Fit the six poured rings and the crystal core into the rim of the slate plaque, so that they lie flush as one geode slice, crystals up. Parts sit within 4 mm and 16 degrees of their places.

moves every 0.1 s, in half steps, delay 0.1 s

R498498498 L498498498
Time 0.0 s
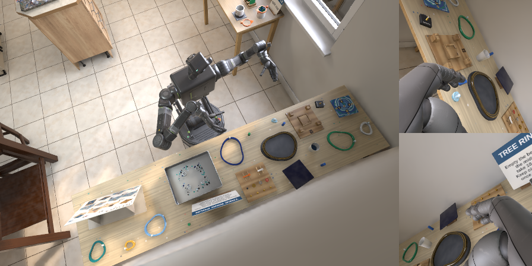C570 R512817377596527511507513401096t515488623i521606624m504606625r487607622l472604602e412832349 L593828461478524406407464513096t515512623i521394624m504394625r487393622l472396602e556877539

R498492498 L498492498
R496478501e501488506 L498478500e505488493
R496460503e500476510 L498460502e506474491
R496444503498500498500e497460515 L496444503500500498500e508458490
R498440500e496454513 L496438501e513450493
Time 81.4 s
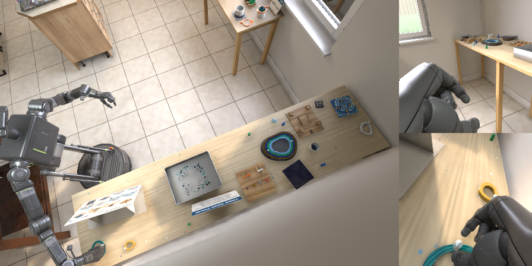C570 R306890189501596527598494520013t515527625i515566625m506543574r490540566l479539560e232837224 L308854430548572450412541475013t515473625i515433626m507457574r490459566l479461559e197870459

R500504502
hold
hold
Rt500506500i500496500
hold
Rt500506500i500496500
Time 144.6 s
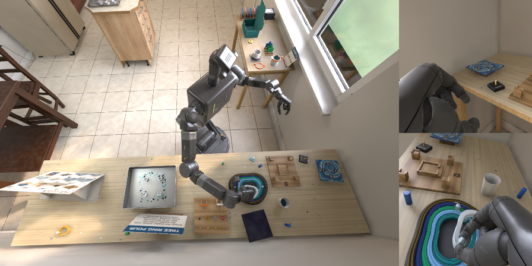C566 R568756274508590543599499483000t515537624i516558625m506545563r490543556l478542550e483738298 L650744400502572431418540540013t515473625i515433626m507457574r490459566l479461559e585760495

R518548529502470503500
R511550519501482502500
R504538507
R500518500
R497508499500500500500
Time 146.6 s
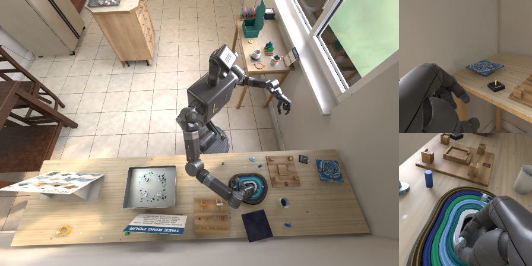C566 R572775278501590544600499499000t515537624i516558625m506545563r490543556l478542550e487744302 L650744400502572431418540540013t515473625i515433626m507457574r490459566l479461559e585760495

R496516500497500483500
hold
hold
R500500500
hold
Rt501509497i502490496 L501498502
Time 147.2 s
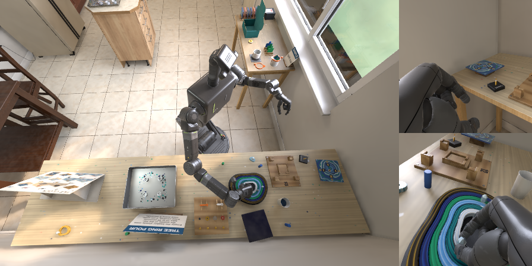C566 R572778278510590542599489499000t515537624i516558625m506545563r490543556l478542550e484747304 L650744400502572431418540540013t515473625i515433626m507457574r490459566l479461559e585760495

Rt500503499i500497499 L511488514500498500500
Rt500499500i500501500 L524478532501494497500
R500498500t500498500i500501500 L542464554502490496500
Rt500498500i500502500 L553456568502488496500
Rt500497500i500502500 L562448579501486495500
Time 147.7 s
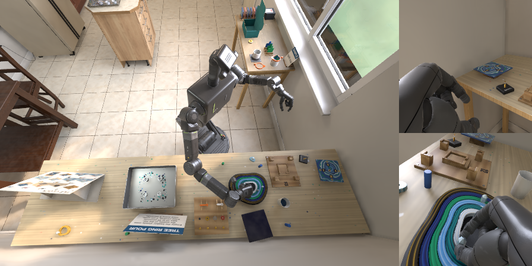C566 R572778278510590542599489499002t515536623i516561625m506545563r490543556l478542550e484747304 L657738409507573432416542536013t515473625i515433626m507457574r490459566l479461559e587756499

R500494500t500493500i499506500m500500502r500499502l500499501 L560448580501486495500
R498476497t500490501i499505500r500497503l501497503 L560448580503486493500
R496452493t500491501m500499507r500498506l500499504 L562448579504486495500
R488420484498506497500t500496501m500497506r500499504l501498504 L562448579504484495500
R478400476498512492500m500499507r500500503l501499505 L562446579501484495500
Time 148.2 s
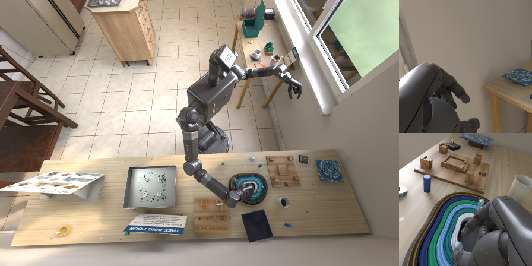C566 R572772278510590542599489499014t515527624i515566625m506544567r490540560l478540554e484746303 L670728427517573434415544528013t515473625i515433626m507457574r490459566l479461559e590751503

R466400467496522486500m500501504r500500502l501499504 L559446579501486495500
R456414466498528480500m500501504r500500502l500500503 L558448577503486493500
R451428464495534477500r500500502l500500502 L548456564504488495500
R451434464495536477500r500500502 L536466548502490496500
R451436464495536477500m500500501r500500502 L520482525
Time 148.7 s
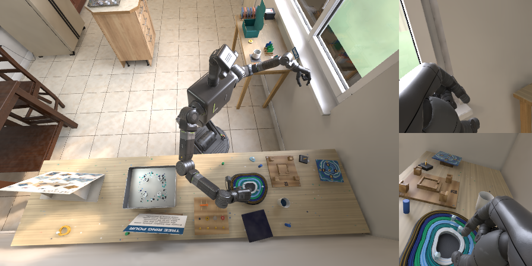C566 R563750269533588533593474476014t515526625i515567625m507543573r490540564l479539559e469743302 L685716445527574438414547519013t515473625i515433626m507457574r490459566l479461559e597743506

R452438466495534477500r500500502
R449448477498536478500
R449464493500536481500e421506536
R449486519504538484500e414514552
R448502538508538486500e416524567
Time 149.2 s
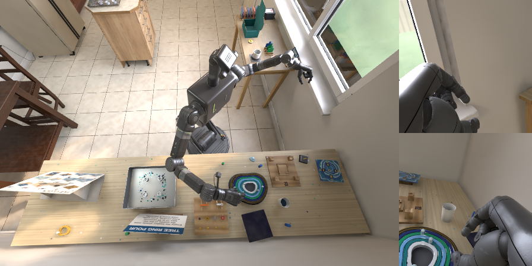C566 R553739264554582520579460453014t515526625i515567625m507543574r490540566l479539559e455744307 L686715447528574439414548518013t515473625i515433626m507457574r490459566l479461559e598742506

R449516554512538488500e428536581 L500500500
R449520559513538490500e440544590
R449522559513538490500e456552601
R451522555513538490500e471556604
R460516543511530491500
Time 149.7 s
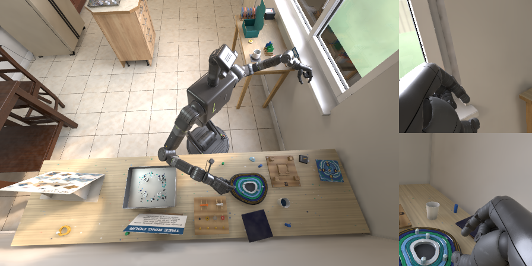C566 R541742277566575507555458428014t515526625i515567625m507543574r490540566l479539559e439752326 L686715447528574439414548518013t515473625i515433626m507457574r490459566l479461559e597742506

R474512530509520495500
R487508513503510498500
hold
R501502497
hold
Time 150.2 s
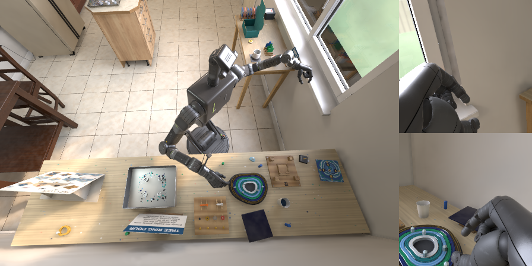C566 R536744282569572501544459420014t515526625i515567625m507543574r490540566l479539559e437759340 L686715447528574439414548518013t515473625i515433626m507457574r490459566l479461559e598742506

hold
hold
hold
R502502496 L500498496
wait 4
B498498496
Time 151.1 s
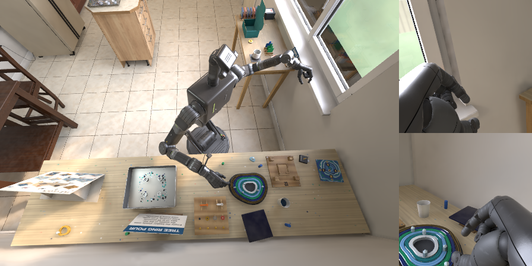C566 R536744282569572501544459420014t515526625i515567625m507543574r490540566l479539559e437759340 L686715447528574439414548518013t515473625i515433626m507457574r490459566l479461559e598742506

B496495488
L498498497 B492492477
B488488468
B484484460
B482481452
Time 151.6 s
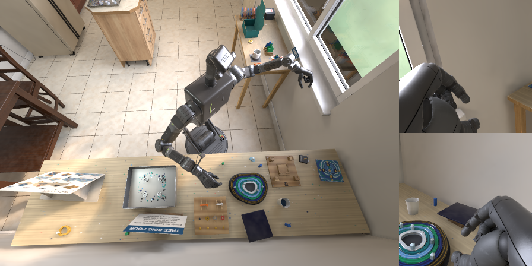C566 R522744280569572496539459417014t515526625i515567625m507543574r490540566l479539559e429759344 L683715435524574437415548524013t515473625i515433626m507457574r490459566l479461559e599742501

B479479443
B476477437
B473475431
B471473425
B469471420
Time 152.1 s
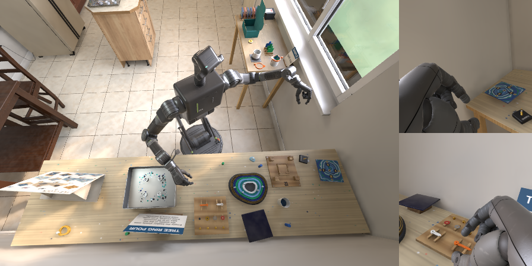C566 R477744283567572482520459411014t515526625i515567625m507543574r490540566l479539559e401759364 L667715399509574433423548542013t515473625i515433626m507457574r490459566l479461559e599742483

B468470418
B466469415
B466469414
B466469413
B466469414
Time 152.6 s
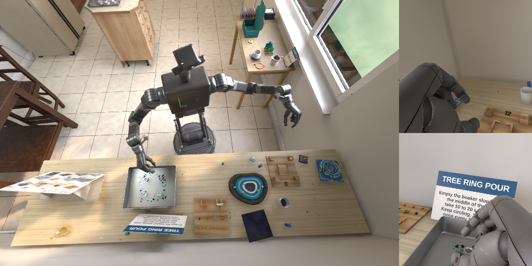C566 R417744303558572463492459409014t515526625i515567625m507543574r490540566l479539559e369759402 L633715357489574433438548563013t515473625i515433626m507457574r490459566l479461559e593742457

B467469415
B468470418
B470472421
B471473426
B474475432
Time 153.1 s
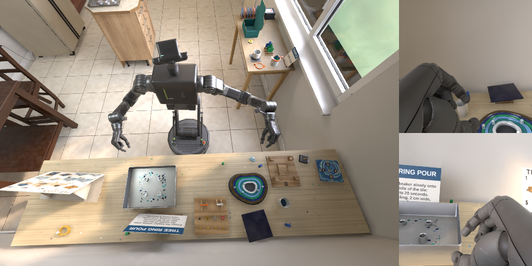C566 R367744338545572447466459415014t515526625i515567625m507543574r490540566l479539559e350759447 L589715327471574439459548578013t515473625i515433626m507457574r490459566l479461559e581742435

B476477439
B479480446
B482483454
B486486462
B490489471
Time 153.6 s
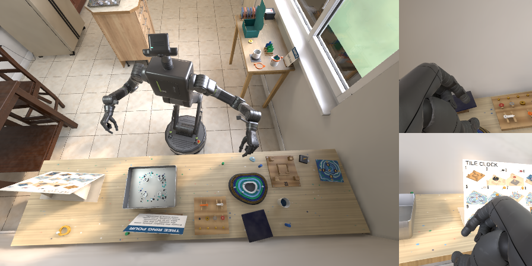C566 R340744370534572439450459424014t515526625i515567625m507543574r490540566l479539559e345759482 L556715316459574446475548584013t515473625i515433626m507457574r490459566l479461559e568742421

B493492480
B496496490
B500499494
B506500491
B511500482
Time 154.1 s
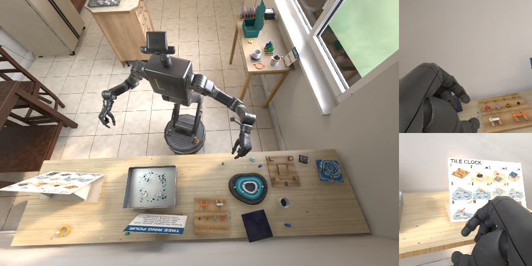C566 R334744379530572438446459426014t515526625i515567625m507543574r490540566l479539559e344759493 L546715313456574448480548585013t515473625i515433626m507457574r490459566l479461559e563742417

B517500473
B522500463
B528500454
B532500446
B536500440
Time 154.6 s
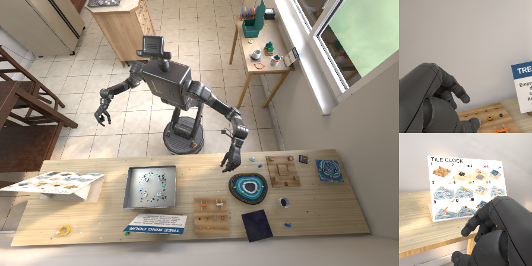C566 R322744383522572435438459433014t515526625i515567625m507543574r490540566l479539559e346759494 L525715291450574454491548587013t515473625i515433626m507457574r490459566l479461559e556742396

B539499434
B543499428
B547498421
B549498419
B551498415
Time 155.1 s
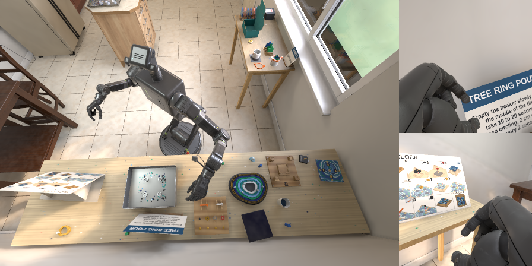C566 R301744395505572431423459451014t515526625i515567625m507543574r490540566l479539559e351759498 L474715256440574468513548587013t515473625i515433626m507457574r490459566l479461559e531742352

B552498413
B551498413
B552498413
B551498415
B550498416
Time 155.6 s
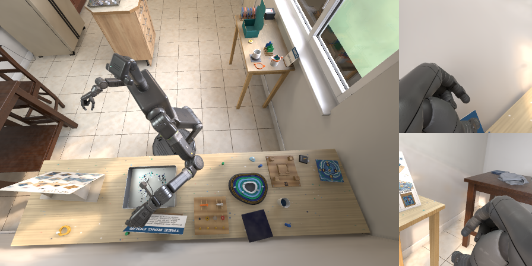C566 R279744418484572433412459477014t515526625i515567625m507543574r490540566l479539559e359759500 L402715232433574488539548579013t515473625i515433626m507457574r490459566l479461559e486742307

B548498420
B545498425
B542499429
B538499435
B534499442
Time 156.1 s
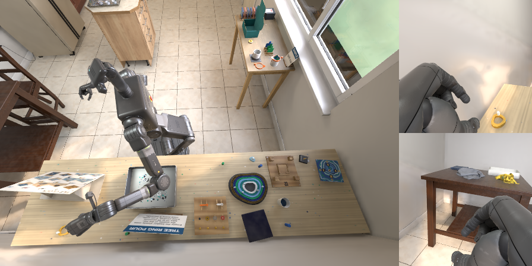C566 R266744442467572439409459501014t515526625i515567625m507543574r490540566l479539559e366759500 L335715231433574506559548566013t515473625i515433626m507457574r490459566l479461559e435742279

B530499450
B524500459
B519501468
B514501477
B509500486
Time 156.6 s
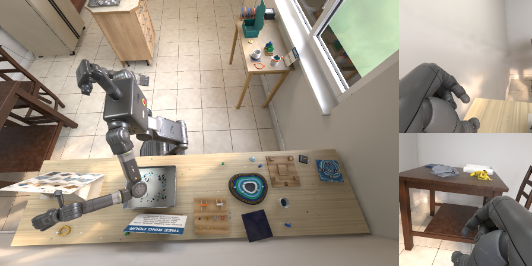C566 R262744458458572445410459515014t515526625i515567625m507543574r490540566l479539559e370759499 L297715238435574517568548556013t515473625i515433626m507457574r490459566l479461559e400742270

hold
hold
hold
hold
hold
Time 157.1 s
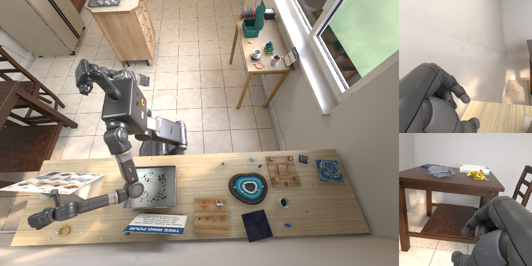C566 R263744460457572446410459517014t515526625i515567625m507543574r490540566l479539559e370759499 L294715239435574518569548555013t515473625i515433626m507457574r490459566l479461559e395742269

hold
hold
hold
hold
L494508483498498501500
L490520460497496499500
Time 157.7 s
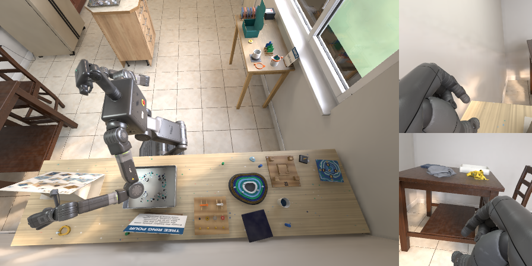C566 R262744459457572446410459517014t515526625i515567625m507543574r490540566l479539559e370759499 L294715239435574518569548555013t515473625i515433626m507457574r490459566l479461559e395742269

L484536428496494500500
L480544409494492501500
L476556402497490499500
L471566410500488496500
L463582431507484489500
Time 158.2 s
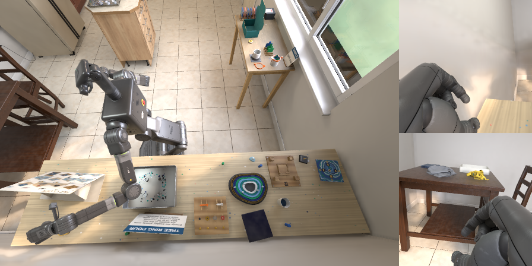C566 R262744459457572446410459517014t515526625i515567625m507543574r490540566l479539559e370759499 L290725220434574512566549557013t515473625i515433626m507457574r490459566l479461559e392742268

L455594452515482482500
L449602470522480478500
L450606479523480477500
L450608483523480477500
L454608486523482477500
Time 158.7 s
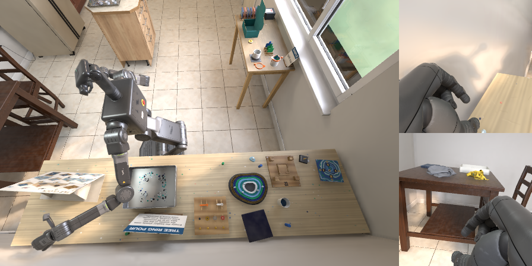C566 R262744459457572446410459517014t515526625i515567625m507543574r490540566l479539559e370759499 L280749210444582515562530572013t515473625i515433626m507457574r490459566l479461559e384738265

L462600488516486481500
L473588493511490487500
L485566498505494492500
L494542501
L498518501
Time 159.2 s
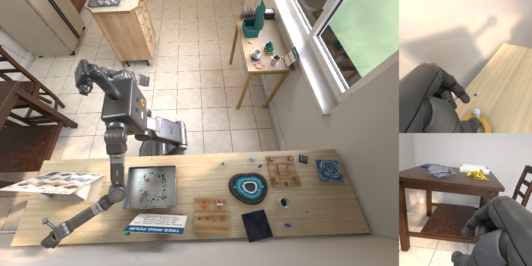C566 R262744459457572446410459517014t515526625i515567625m507543574r490540566l479539559e370759499 L273770207452586520558514580013t515473625i515433626m507457574r490459566l479461559e373739265

hold
hold
hold
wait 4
L487512494
L475528489500502500500
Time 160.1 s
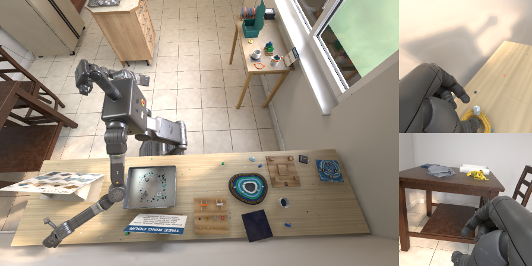C566 R262744459457572446410459517014t515526625i515567625m507543574r490540566l479539559e370759499 L274772207453586519558514580013t515473625i515433626m507457574r490459566l479461559e372740266

L469538491
L475536497
L483532503
L490524506500500500500
L494514506
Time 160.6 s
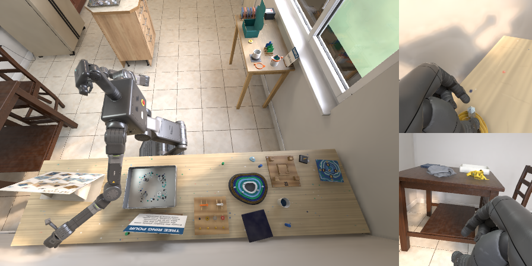C566 R262744459457572446410459517014t515526625i515567625m507543574r490540566l479539559e370759499 L268780206453586520559514580013t515473625i515433626m507457574r490459566l479461559e364741267

hold
hold
Lt499497500i500503500
Lt499494500i500505500
Li500505500
Lt500494500i501506500
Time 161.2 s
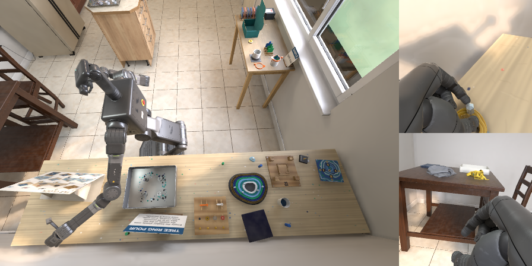C566 R262744459457572446410459517014t515526625i515567625m507543574r490540566l479539559e370759499 L268781206453586520559514580008t515469625i515436626m507456574r490459566l479461559e363742268

Lt500495500i501506500
Lt500500499i501506500
Lt500498499i500502499
Lt501493498i501506498m500500499r500500499l500500499
Lt501486496i501510496m500500497r500500497l500500498
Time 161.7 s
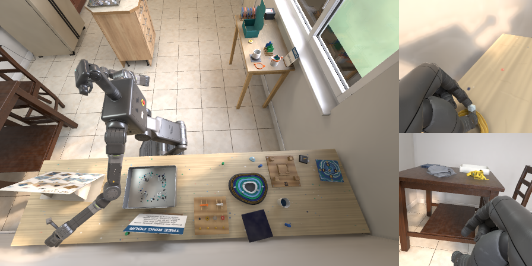C566 R262744459457572446410459517014t515526625i515567625m507543574r490540566l479539559e370759499 L268781206453586520559514580002t515466624i516442626m506456574r490459566l479461559e363742268

Lt501484495i502513495l501500497
Li502514495m500500497r500500497
L498496501m500500497r500500497l501499497
L498494501t501494498i501506498m500500497r500500497
L500490500t501493497i501507497m500500497r500500497l500500498
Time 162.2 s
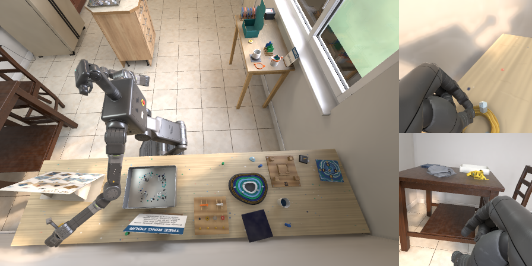C566 R262744459457572446410459517014t515526625i515567625m507543574r490540566l479539559e370759499 L268781206453586520559514580000t515458623i517447624m507456570r490459562l479461556e363742268

L500482500t500501502i500499502m500500505r500501505l500500505
L500464500
L498444504t500500501i500500501
L499414510499500503500i500503500l500500501
L499400514t501493498i501508498m500500499r500499499l500500499e530470477
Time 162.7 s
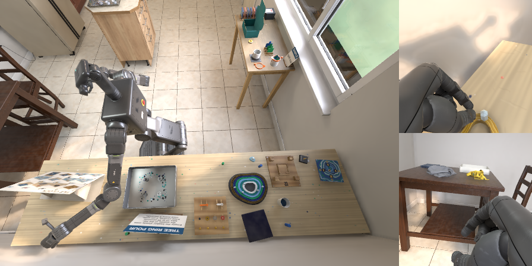C566 R262744459457572446410459517014t515526625i515567625m507543574r490540566l479539559e370759499 L268774206452586520559514580000t515459624i517446626m507456574r490460566l479461560e364740267

L499424514499500503500t501488496i502513495m500500497r500500497l500500497
Lt501486495i502513494
Lt501495499i501504499m500500497r500500497l501500497
Lt501496499i501503499m500500497r500500497l501500498
L498500501t501498499i501502499
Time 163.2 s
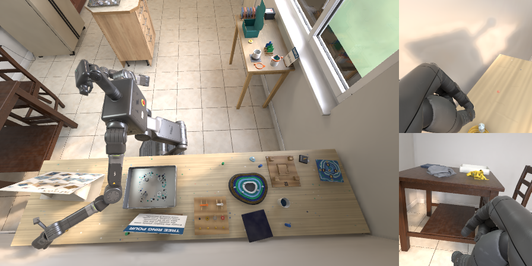C566 R262744459457572446410459517014t515526625i515567625m507543574r490540566l479539559e370760499 L268762208451585520558515580000t515458624i516447626m507456571r491460563l479461557e368736264

L500506504504496500500t501504500i500497500m500501500r499500500l500500501
L501514506508494498500t500512500i498489500m500500504r499500503
L502524508512492497500t500515500i498486500m500500505r500499504l500501502
L504530507515490498500l500500502
L505534509518488499500r500500502l500500502
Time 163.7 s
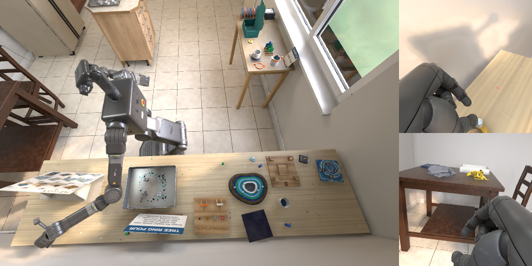C566 R262744459457572446410459517014t515526625i515567625m507543574r490540566l479539559e370760499 L268765209451584523555510583009t515470624i515437626m507456574r490460565l479461557e368737264

L505532509515488498500
L502526508512490497500l500500501
L501518506509494499500
L500508504504496500500
hold
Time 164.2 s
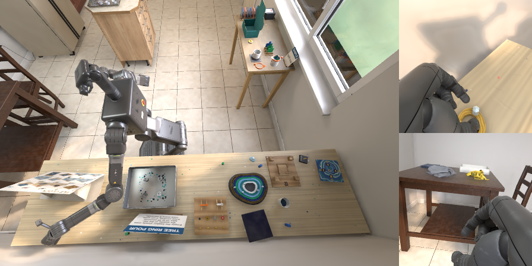C566 R262744459457572446410459517014t515526625i515567625m507543574r490540566l479539559e370760499 L269772211450582528549500587015t515474624i515433626m507456574r490460566l479461559e368740266

Lt500499500
hold
L497498499
L488508496
L478524490
L473534493
